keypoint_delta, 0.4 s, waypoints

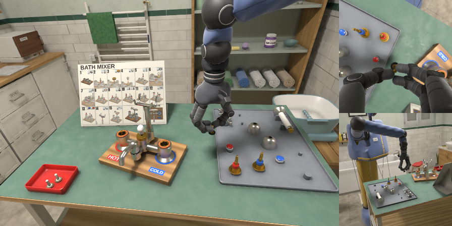R 117 411 538, 0 100 1, -97 0 -25, 0, tips 0 -14 158, 15 10 160, -15 4 159. Base. Camera 552, -3 54 84, 100 6 0

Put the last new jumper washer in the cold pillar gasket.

R361504496497499502499499497t500502498i500497498m500500500 B500500500
